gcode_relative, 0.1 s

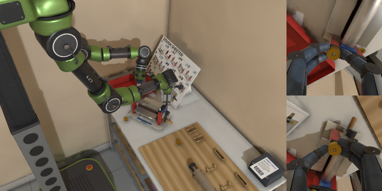R 607 -155 149, 0 -1 -100, -60 -80 1, 18, tips 0 -19 145, 12 15 146, -12 17 146. L 532 3 149, 0 1 -100, -73 -68 -1, 19, tips 0 19 145, 12 -17 146, -12 -19 146. Base. Camera -95 -996 1223, 39 61 -69, 84 -55 0

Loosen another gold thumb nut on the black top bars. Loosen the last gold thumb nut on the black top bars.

T1 G91 G1 X0.0 Y-0.1 Z-0.5 A-0.1 B-0.1 C11.7 S2.7
T1 M100 (thumb) 0.0 2.2 -1.2
T1 M100 (index) 0.0 -1.4 -0.6
T1 M100 (middle) 0.0 -1.0 -0.6
T2 G91 G1 X0.5 Y0.0 Z0.3 A0.1 B-0.2 C11.7 S1.4
T2 M100 (thumb) 0.0 -1.6 -0.6
T2 M100 (index) 0.0 1.4 -0.4
T2 M100 (middle) 0.0 1.5 -0.6
